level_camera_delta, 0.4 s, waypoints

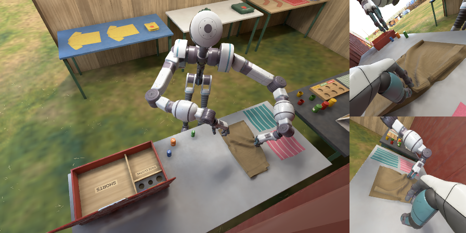R 341 1170 766, -1 100 0, 100 1 -3, 40, tips 21 28 153, 30 88 155, 6 88 155. L 702 1328 759, 0 100 0, 100 0 7, 0, tips 22 -53 151, 36 -68 155, 6 -65 152. Base. Camera 1369, 0 78 62, 100 0 0

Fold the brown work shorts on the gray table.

R500500500500500500501t500500500i500500500m500500500 L496502504500500500500t500496498i494506497m500498501 B500500500
